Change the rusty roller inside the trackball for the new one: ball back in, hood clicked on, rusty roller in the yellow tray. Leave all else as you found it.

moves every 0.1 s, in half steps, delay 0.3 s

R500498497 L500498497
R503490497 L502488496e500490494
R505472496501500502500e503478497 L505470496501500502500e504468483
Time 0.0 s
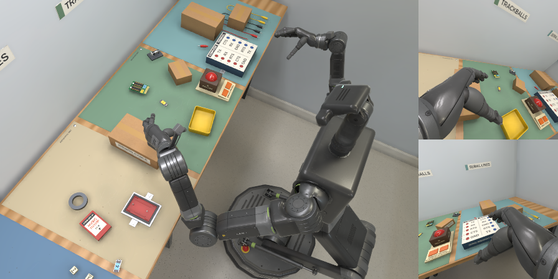C559 R607718506423561479455472585096t515488623i521606624m504606625r487607622l472604602e685765471 L489714392533553578592498462096t515512623i521394624m504394625r487393622l472396602e525755315

R505454496e506460495 L506454495e508448475
R503450495e508450493 L503450495e510440475
R500458497e508454493 L500462497e511446480
R497476500499500498500e506468495 L496480501499500498500e508462482
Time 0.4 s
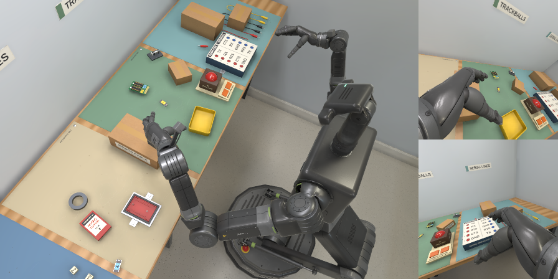C559 R607713506423560480455472585096t515488623i521606624m504606625r487607622l472604602e686761471 L489709392533553578592499462096t515512623i521394624m504394625r487393622l472396602e526749312

R496494501 L496498501e504484489
L497504500e500498494
hold
hold
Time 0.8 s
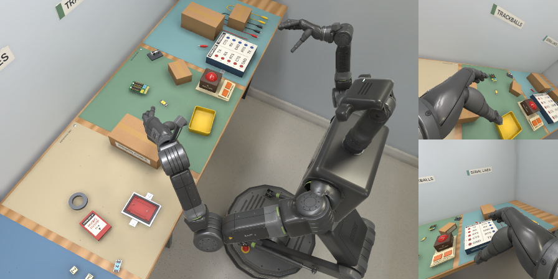C559 R607708506423561479455472585096t515488623i521606624m504606625r487607622l472604602e687754470 L489704392533553578592498462096t515512623i521394624m504394625r487393622l472396602e528741308

hold
hold
Ri499500500m500496500
Ri497500500m500476497r500484501l500495502
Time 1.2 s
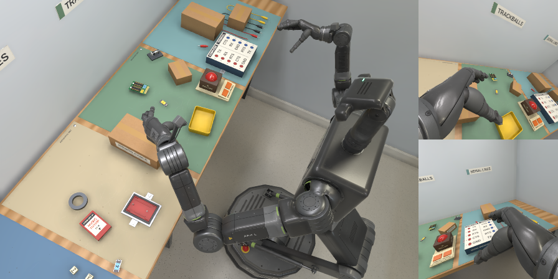C559 R607708506423561479455472585096t515488623i521606624m504606625r487607622l472604602e687754470 L489704392534553578592498462096t515512623i521394624m504394625r487393622l472396602e527741308

Ri496500500m501449480r500456492l502471507
Ri495500500m502445456r502438465l506442491
Rm502465456r503452448l507441463
Rm501488473r502478457l505467455
Rm501497492l501493466
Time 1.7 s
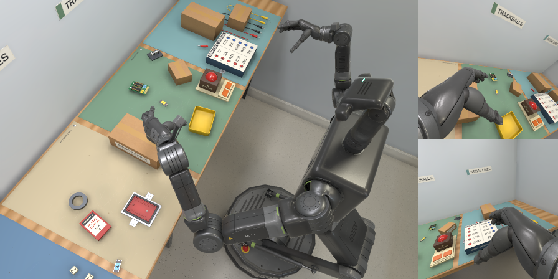C559 R607708506423561479455472585083t515488623i518605624m505567615r487575619l473586608e687754470 L489704392533553578592498462096t515512623i521394624m504394625r487393622l472396602e527741308

Rm500499495r500500495l500500489
Rr500500498l501500498
Rr500500498l500500498
Rl500501497
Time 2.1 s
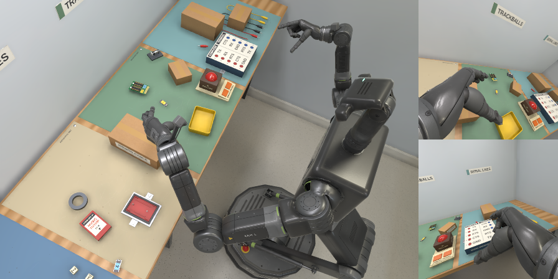C559 R607708506423561479455472585072t515488623i515605624m506544578r490540570l478539563e687754470 L489704392533553578592498462096t515512623i521394624m504394625r487393622l472396602e527741308

Rr500500498l500500498
hold
Rr500501499
hold
hold
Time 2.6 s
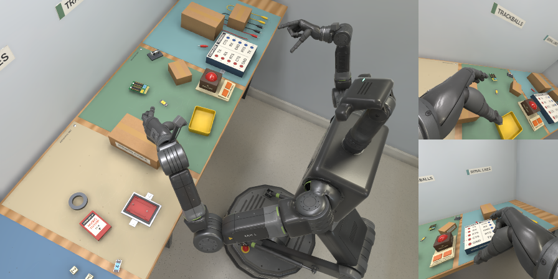C559 R607708506423561479455472585072t515488623i515605624m506544574r490540566l479539560e687754470 L489704392533553578592498462096t515512623i521394624m504394625r487393622l472396602e527741308

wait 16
R487504490499498496500t500504501i500491502 L512504524496500501500t500497501i500503501m500504500r500504500l500503502
R470510481501496492500t500509502i500485502 L527512553493500504500t500496501i500505501m500505500r500505500
R454518474500494487500t500511501i500484501 L542518580488500505500t500495501m500505500r500505500l500503502
R444522469500494484500t500513500i500488500 L548522593487498506500t500494502i500504501
R437524464498492483500t500510500i500489500 L552524600485498507500t500499500i500501500
R434524460498492483500t500511500i500488500 L552526603484500509500
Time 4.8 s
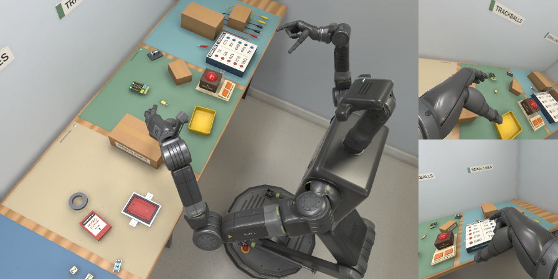C559 R603710503426564478452474584060t515494625i515594626m506544574r490540566l479539560e687752472 L492706399533556576592498462095t515509624i521399625m504398625r488397622l472398604e527741314

R432524461497492481500t500512500i500489500 L552526603484500509500i500499500
R432524461497490481500t500511500i500495500 L552526600485498507500i500499500
R434526460497490481500t500510500i500497500 L552524600485498507500
R432528458497492484500t500510499i501486498m500500499r500500499l500500499e467448536 L553524602484498506500e508468577
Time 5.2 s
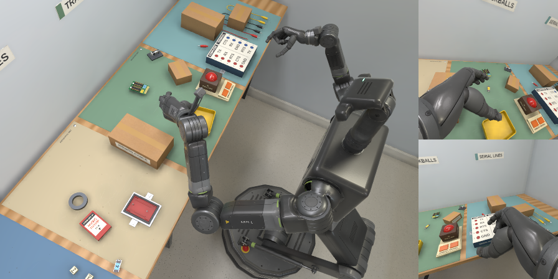C559 R592715497435571474446481582042t515506625i515581626m506544574r490540566l479539560e687746476 L501711417529565570593498463091t515506625i521401626m504399625r488399622l472399604e527740324

R434528460497492484500t500499500i500499500m501500500e445470531 L555524603485500507500e507456573
R433528462496490483500t500500499i499500500m500500501e423496524 L552526600485498507500e517460578
R433530462496490483500t500499500i499507500m500500501 L551526599485498507500e530466587
R434534460497490484500i500503500l501500501 L553528602485500507500e537466589
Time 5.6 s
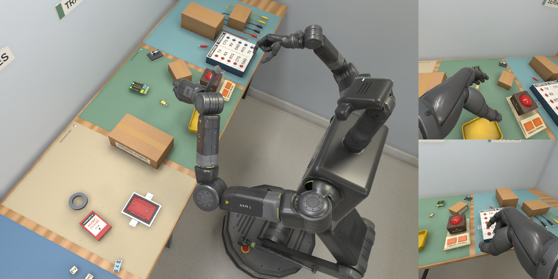C559 R576723488448579468438491578021t515521624i516569625m506544574r490540566l479539559e680732486 L513718442525575561593499464092t515507624i521400626m504399625r488399622l472399604e529733345

R442536463498492486500r500500501 L552534598485500507500e532452578
R450536469498494489500 L548538590485498507500e528438566
R465532477498496491500 L536540567490498506500e521444546
R479530484499496493500 L524540543e513462528
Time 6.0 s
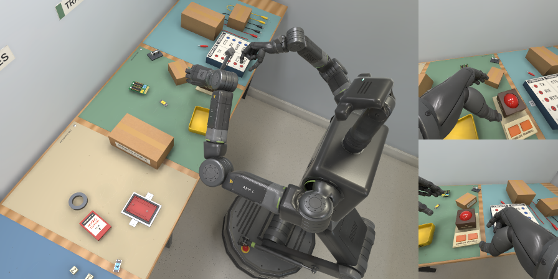C559 R563730481461584462432502573025t515519624i515574625m506544575r490540566l479539559e662735488 L524725463521582553593499464092t515507624i521400626m504399625r488399622l472399604e535725362

R492516491500498497500 L510524518498500501500e508482512
L504508505e504492507
R500496497
hold
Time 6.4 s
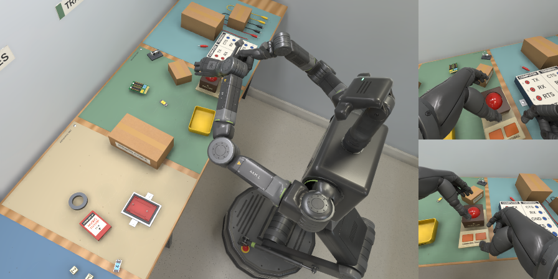C559 R557738477468586460430507571025t515519624i515575625m506544575r490540567l479539560e656738487 L530734476517587547594500465092t515507624i521400626m504399625r488399622l472399604e538716369

hold
hold
hold
R502496496 L500496494
R502494496
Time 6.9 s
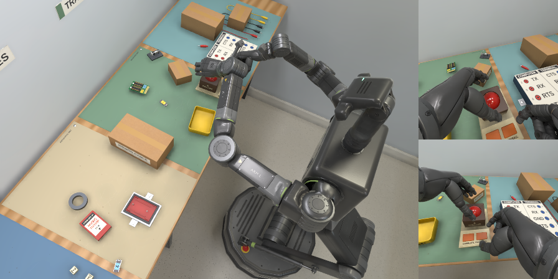C559 R557738477467586460430507571025t515519624i515575625m506544575r490540567l479539560e656738487 L530734476517587547594500465092t515507624i521400626m504399625r488399622l472399604e538716369

L500496494
hold
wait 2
R484504487 L503516497e499500498
R472514479500502500500 L504536499e495500494
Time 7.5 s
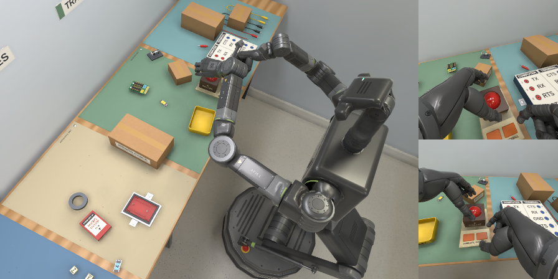C559 R557737477467586460430507571025t515519624i515575625m506544575r490540567l479539560e656738487 L530734476517587547594500465092t515507624i521400626m504399625r488399622l472399604e538716368

R477530483 L502550499e493502492
R491544492 L500550497e493500492
R500548497 L500542497e495496494
R503542497 L502530496e496492495
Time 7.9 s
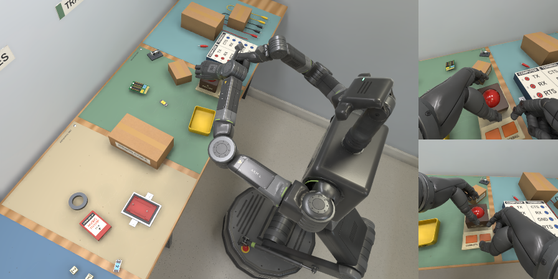C559 R553741474467586460431507572025t515519624i515575625m506544575r490540567l479539560e652740486 L531741476517587547594500465092t515507624i521400626m504399625r488399622l472399604e537716367

R503532497 L500516497e499492498
R500522497 L500504497
R500512497
hold
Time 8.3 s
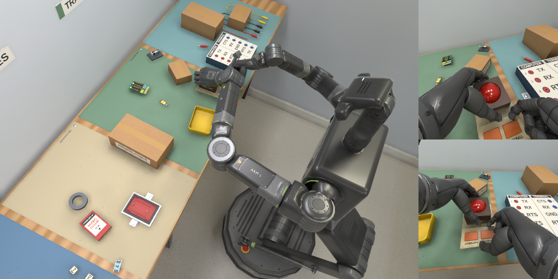C559 R553750474467585460431507572025t515519624i515575625m506544575r490540567l479539560e656743484 L531748476517587547593500465092t515507624i521400626m504399625r488399622l472399604e536715366

hold
Lt500496500i500502500m500503500r500503500l500502501
Ri499501500 Lt500494500i500504500m500505500r500505500l500504502
Li500504500m500505500r500505500
Lt500495500i500504500m500505500r500505500
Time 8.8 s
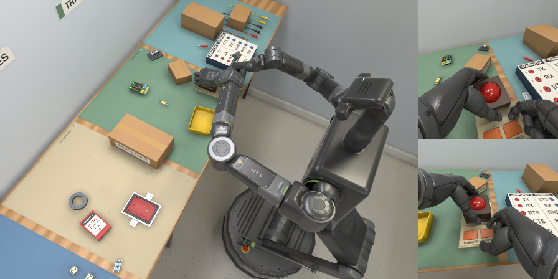C559 R553751474467585460431506572025t515519624i516574625m506543575r490540567l479539560e657744484 L531748476517587547594500465091t515506624i521400626m504400625r488399622l472400604e536715366

Lt500495500i500504500m500505500r500505500l501503501
Lt500494500m500505500r500505500
Lt500499500i500503500m500505500r500505500
Ri499501501 Lt500489500i500503500m500503500r500501500l500504502
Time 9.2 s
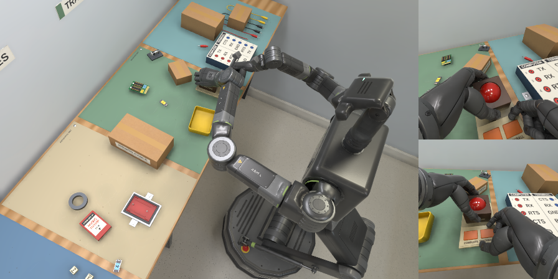C559 R553751474467585460431506572025t515519624i515574625m506543575r490540567l479539560e657744484 L531748476517587547594500465077t515499624i521407626m504407625r488407621l472405607e536715366

Lt501466497i500515500m500508499r500504500
Lt504445488i499526499m500514499r500507500
Ri499502500 Lt505441483i499531498m500517498r500509500
Lt505441482i499533497m500520498l500502501
Lr501510500l500503501
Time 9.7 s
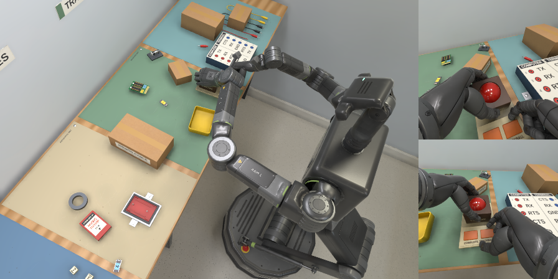C559 R553751474466585460431506572024t515519624i515574626m506543575r490540567l479539560e657744484 L531748476517587547593500464073t515496624i521408626m504408625r487407621l472409609e536715366

Lm501520497
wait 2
R502512499
R502520499
R500528497
R502532496i499503500 L499496498
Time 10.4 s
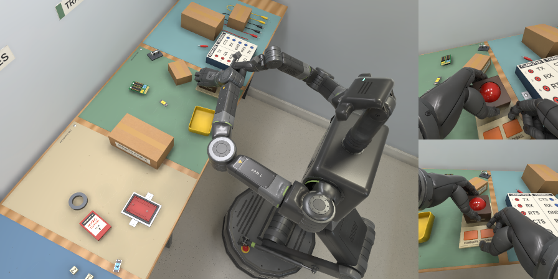C559 R553751474466585460431506572025t515519624i515574625m506543575r490540567l479539560e657744484 L531748476518587547593500464072t516495625i521408626m504408625r488407621l472411609e536715366

Ri498505500 L499490498l501500500
R502530493i498506501 L499480498e497478503
Ri497507501 L499466498e494462500
Ri496508502 L499452498e494448500
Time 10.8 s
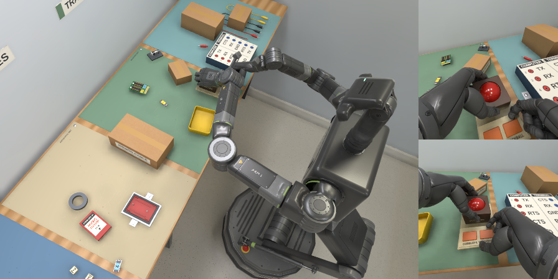C559 R552752475464585461431503572023t515519624i517571624m506543575r490540567l479539560e658745483 L531748476518587547593500464072t516495625i521408626m504408625r488407621l472411609e536715366

Ri496509502 L500456497e497448500
R502526493i496509502 L500454500e500454500
R502510493i496509502 L500452500e501456502
R503492495i495509502 L499452498t502442481i500534496e502454499
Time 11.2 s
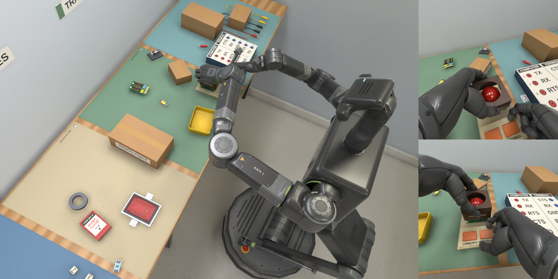C559 R552752475464585462431503572023t515519624i516571624m506543575r490540567l479539560e658745483 L531742476517586547593501464072t517495625i520408626m504408625r488408621l472410609e535709366

R507476499i496509501 L499456498e503460500
R510466502 L499460498
R510470499i501498499 L502476496
Ri502494499
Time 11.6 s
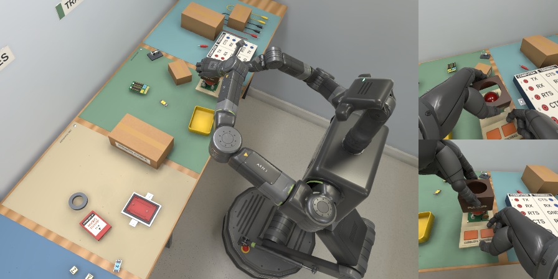C559 R553750475467586460431506572027t515519624i513580626m506543575r490540567l479539560e657744484 L531731476517587547594500465072t517495625i521408626m504408625r488408621l472410609e535697366

Ri502494499 L502496496
Ri501496500
hold
hold
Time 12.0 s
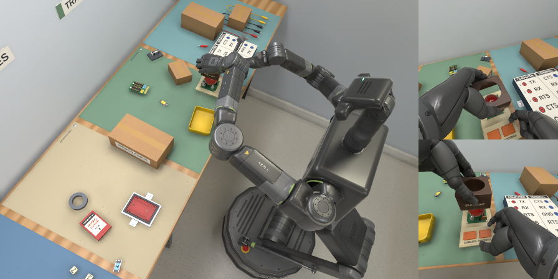C559 R554746475467586460431507572026t515519624i515576625m506543575r490540567l479539560e657742485 L531728476517587547594500465072t517495625i521408626m504408625r488408621l472410609e535696366

R499472498t500496500i500503500 L486494475t501442481l501500500
R496450498503504500500t500491500i500509500 L471490451
R482442497508514501500t500486500i500514500 L450484427
R465454496513524500500t500487500i500513500 L444482414e456496424
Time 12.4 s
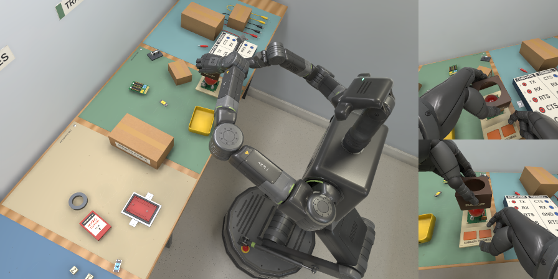C559 R554745475467585460431507572026t515519624i515575626m506543575r490540567l479539560e656741485 L530728475517587547593500464072t516495625i521408626m504408625r488408621l472410609e534696365

R456472498516530500500 L439482407e458492415
R453488498517532501500 L439480407e464494415
R453498498517534504500 L440480409e470500413
R452498499517534504500 L440480409e475500413
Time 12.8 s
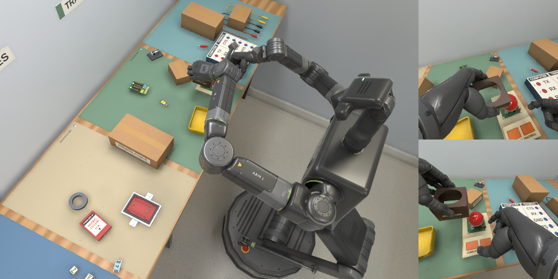C559 R548736475462588472442501581048t515504624i515590626m506543575r490540567l479539560e644738485 L519725459517587547594501465072t515495624i521408626m504408625r488408621l473410609e525695349

R452498499515534505500 L439480407e481500416
R456498498515532508500 L438482406e485504415
R463498497512526508500 L439482407e491504418
R472498498509520508500 L439480407e495504420
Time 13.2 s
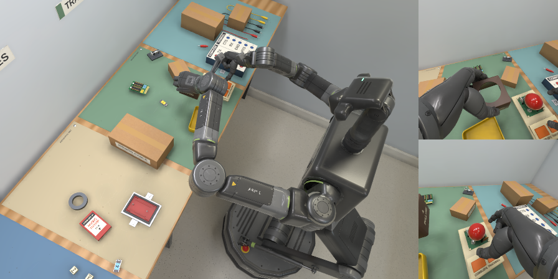C559 R538736477455589492463490592050t515503624i515591626m506543575r490540567l479539560e631738482 L506721440517587547594501465072t515495624i521408626m504408625r488408621l473410609e520695330

R486496499505512503500 L442478410e500502423
L440482409e503504426
L442480410e507500431
L439482407499500498500
